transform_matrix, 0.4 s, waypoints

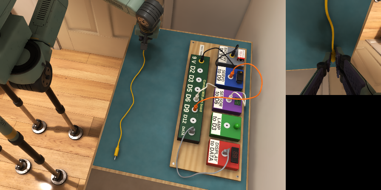R 558 302 901, -12 35 -93, -99 -5 11, 11. Base. Camera 712 -428 1786, -11 47 -88, 98 21 -1
matrix: 0.010 -0.992 -0.123 0.558 -0.936 -0.053 0.347 0.302 -0.351 0.112 -0.930 0.901; gripper: 0.011
base: 0.000 0.000 0.000

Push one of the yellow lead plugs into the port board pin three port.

matrix: 0.420 -0.876 0.236 0.610 -0.907 -0.397 0.139 0.265 -0.028 -0.273 -0.962 0.941; gripper: 0.000
